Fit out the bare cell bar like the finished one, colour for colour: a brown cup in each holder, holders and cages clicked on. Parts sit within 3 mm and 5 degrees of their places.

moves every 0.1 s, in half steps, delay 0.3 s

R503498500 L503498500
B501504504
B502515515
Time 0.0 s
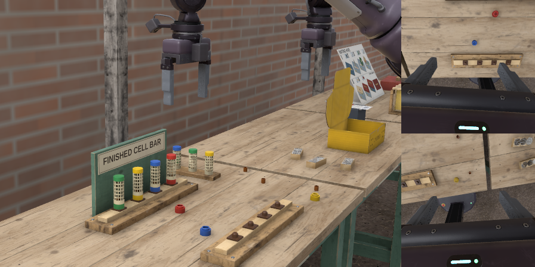C514 R578557653500600500559500581110e652477662 L493558569500600500559500581110e534479506

R500500494 L500500494 B504530528
B505541538
B505547544
B505546544
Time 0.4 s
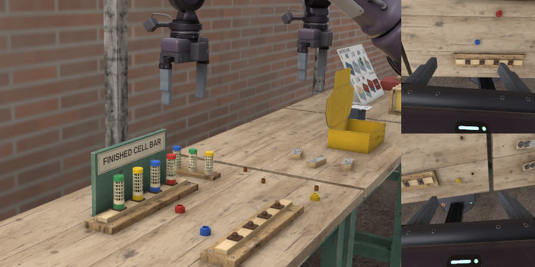C514 R573557650499600499556501583110e648477660 L491557563499600499556501583110e533479502

B505540537
B503527526
B501513513
hold
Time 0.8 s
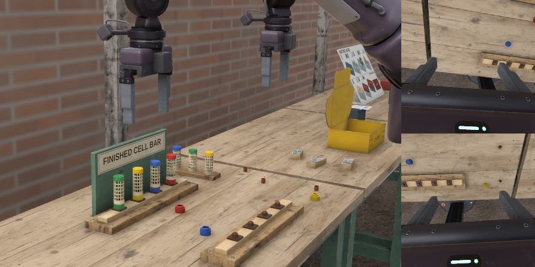C514 R544557621501600501545499589110e620477644 L474559524501600501545499589110e526480473

hold
hold
hold
hold
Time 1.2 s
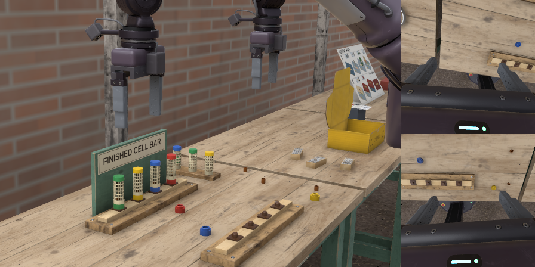C514 R540557616500600500542500591110e611477638 L473558516500600500542500591110e525479462

hold
hold
hold
hold
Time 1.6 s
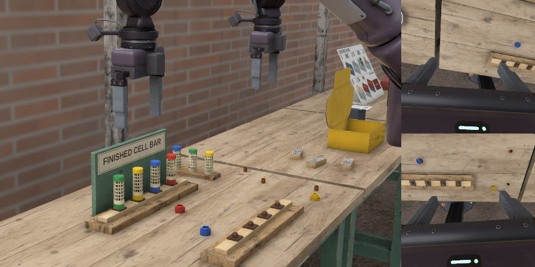C514 R539557615500600500542500591110e610477638 L472558516500600500542500591110e525480462

hold
R503498500
R503498506501500501500
R507496515
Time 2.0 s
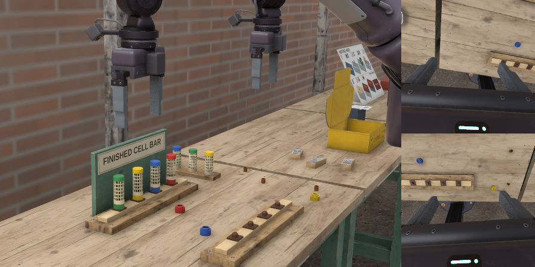C514 R540557616500600500542500591110e610477638 L473558516500600500542500591110e525479462

R513494530504500501500
R516490541506498503500e520492500
R521490548507498504500e528490502
R526488556507498504500e534494505
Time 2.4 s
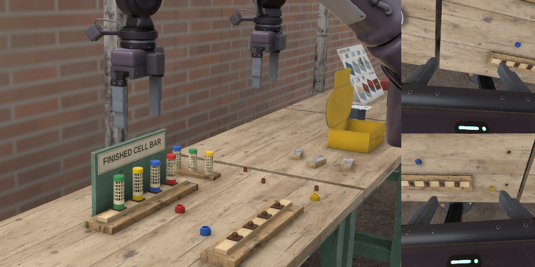C514 R540556618500600501542499591110e612477638 L472558516500600500542500591110e525479462

R532488565507498504500e540496505
R538490570509498506500e547500506
R545492574510496504500e551502508
R552494573509494503500e552504506
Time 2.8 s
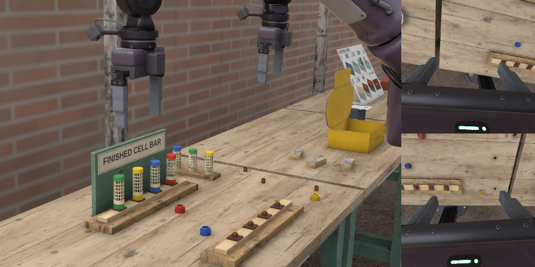C514 R545554630497600506541496591110e619475640 L473558516500600500542500591110e525479462

R558498570506494503500e557510508
R560504567506492503500e560516508
R562512560504490501500e560522508
R563520550501488501500e560530508
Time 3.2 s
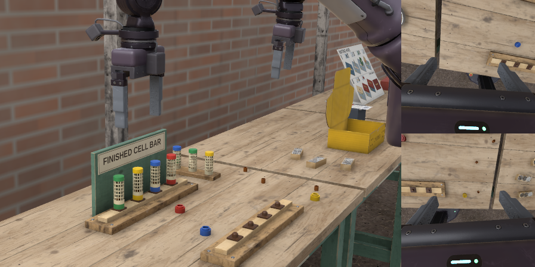C514 R553553644494599511538492592110e632476641 L473558516500600500542500591110e525479462

R561528540500484503500e558536509
R560538530499484501500e555542509
R555546520497486500500e545544508
R550550515497488500500e538544507
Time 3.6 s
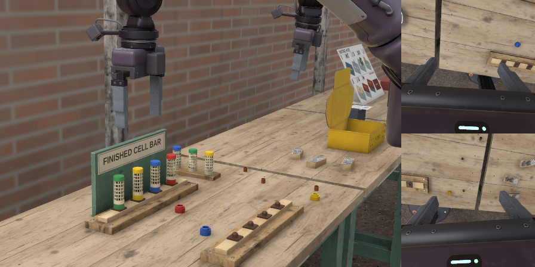C514 R568557659490599512529491595110e647482643 L473558516500600500542500591110e525480462

R543554508496492499500e530542507
R538560501496494499500e526542505
R534562491494492497500e518544507
R525562483494488497500e513548510
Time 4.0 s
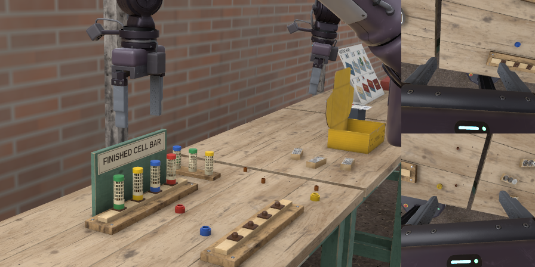C514 R579567664488599508519494598110e660493645 L473558516500600500542500591110e525479462

R518564476494486497500e504554513
R509562467494484497500e500556514
R504560462494480497500e495554514
R499556458496478499500e490552513
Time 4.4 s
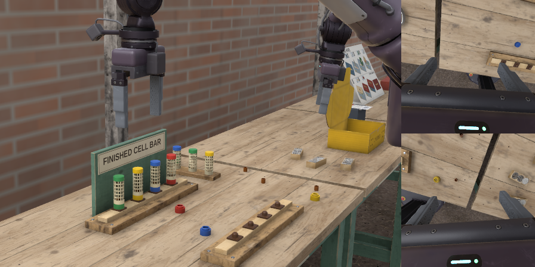C514 R585582662489599503511499599110e665503646 L473558516500600500542500591110e525480462

R494550455496476499500e483552514
R489546453496474499500e476546516
R489542453497474497500
R488536455500474497500
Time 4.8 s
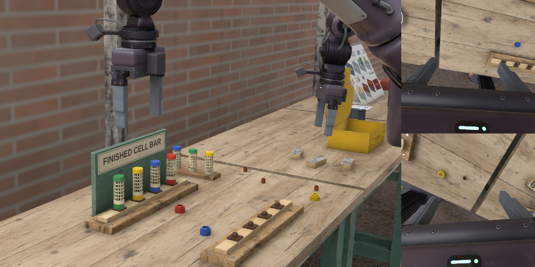C514 R585595654490599497495503600110e665513649 L473558516500600500542500591110e525480462

R490532459501474499500
R490528462501474499500e469528512
R490524465503474497500e466518512 Le497498506
R491520469503474497500e466514512
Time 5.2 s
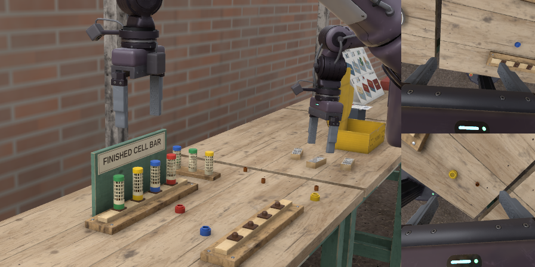C514 R582604644493600494475504597110e660521651 L473558516500600500542500591110e525480462

R491518472506474497500e463512512
R495516476506478497500e469508509
R498512482504480499500e475504506
R500508486504484499500e477500506
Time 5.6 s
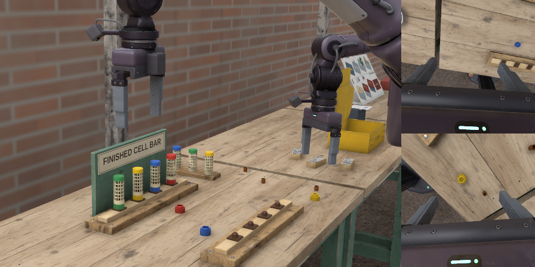C514 R580610637496600494456503590110e654525653 L473558516500600500542500591110e525479462

R501506487504486499500e479500505
R500506492504488499500e479500505
R500504492503490497500
R500502494501494499500
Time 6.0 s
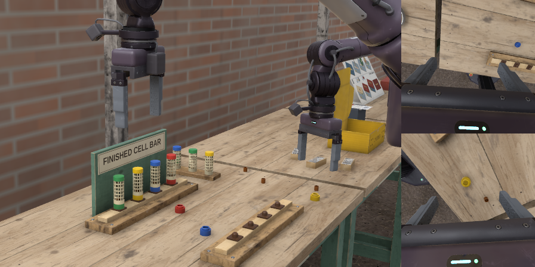C514 R579612634498600497445501584110e649526655 L473558516500600500542500591110e525479462

R501500496501496499500
hold
R501498499
hold
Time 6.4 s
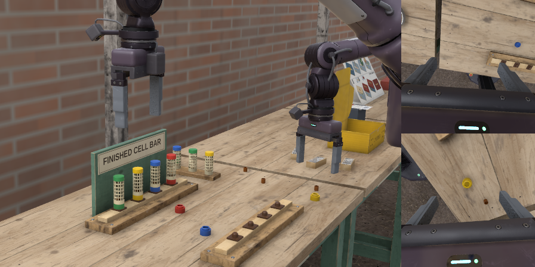C514 R579614633500600500439500579110e646526655 L473558516500600500542500591110e525479462

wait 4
R503498497
hold
R503498497
hold
hold
R500518497501500501460
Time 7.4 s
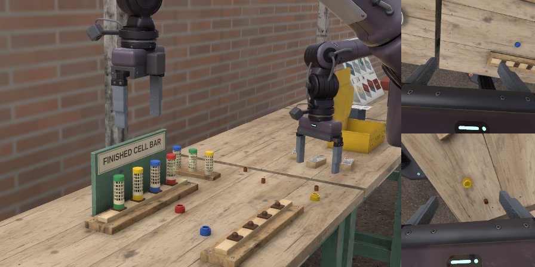C514 R579613632501600500438500579110e646526655 L473558516500600500542500591110e525479462

R500538497501500501460
R501548496500500500460
R500550494
R500540497499500501460
R500526497500500503460
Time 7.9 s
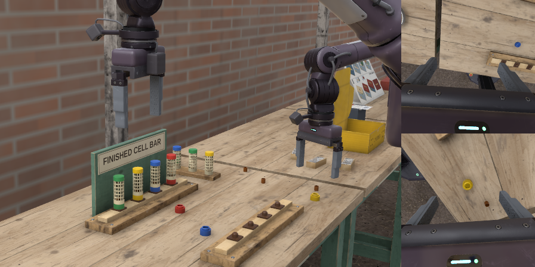C514 R579618632500600501438500579110e645527655 L473558516500600500542500591110e525479462

R501510499501500501470
hold
R501498499
hold
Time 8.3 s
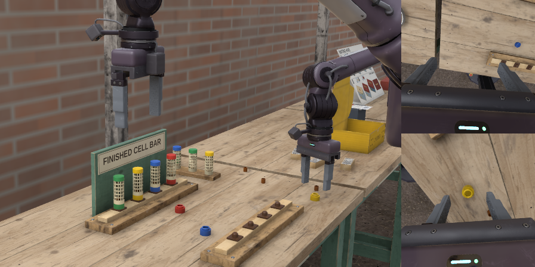C514 R579627632500600500438500579057e643529655 L473558516500600500542500591110e525479462

R501502499
R501518499
R501536499
R501534499
R501522499
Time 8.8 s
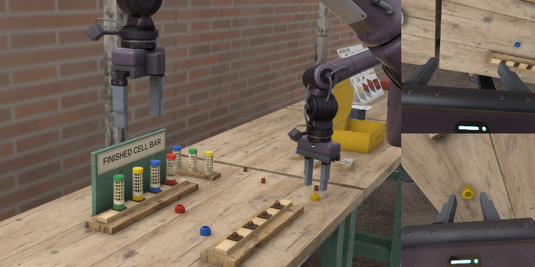C514 R579627632500600500438500579041e643530655 L473558516500600500542500591110e525479462

R501510499
hold
hold
R501498499500500500460
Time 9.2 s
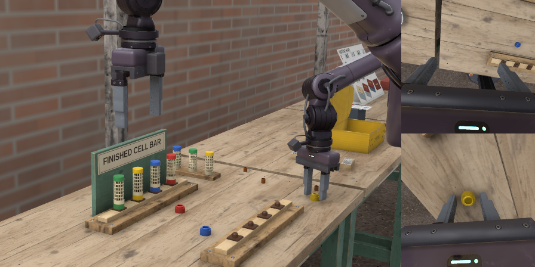C514 R579634632500600500438500579041e641532655 L473558516500600500542500591110e525479462

hold
hold
hold
hold
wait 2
